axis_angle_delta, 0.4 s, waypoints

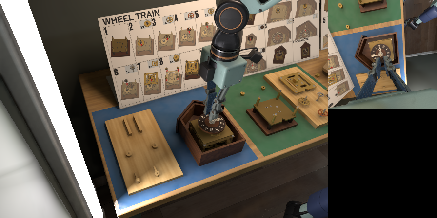R 487 -4 998, 0 1 -100, -82 57 0, 12. Camera 380 502 1511, 31 -63 -72, -89 -46 2

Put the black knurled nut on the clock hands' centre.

position: -0.5 -1.1 -0.9; rotation: 0.01 0.00 1.00 4.1; gripper: 0.0
